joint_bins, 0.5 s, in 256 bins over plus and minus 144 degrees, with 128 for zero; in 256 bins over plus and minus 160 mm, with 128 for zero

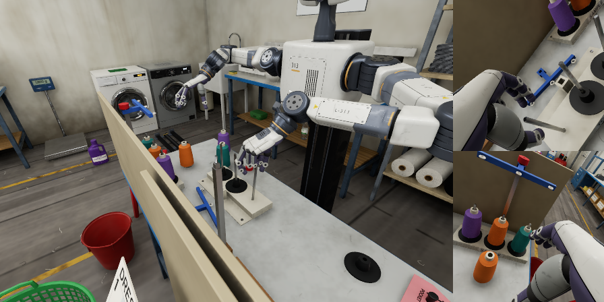R joints 35 92 -31 140 -126 57 -104, 459 -302 237, 25 22 -94, 96 -19 21, 96, tips 15 -12 123, 21 106 124, 4 106 125, -13 107 122, -28 104 102. L joints 82 54 -90 131 45 -66 62, 478 119 147, 9 -2 -100, -91 41 -9, 41, tips 15 -19 125, 24 -74 125, 6 -75 125, -10 -40 66, -21 -39 59. Torso joints 659. Camera 858 555 535, -48 -73 -49, -82 57 -4

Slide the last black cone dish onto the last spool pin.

128 128 128 128 128 128 128 255 128 128 128 128 128 128 128 128 128 128 128 128 128 128 128 132 129 129 129 133 127 127 109 128 128 128 128 128 128 128 128 128 128 128 128 128 128 129 127
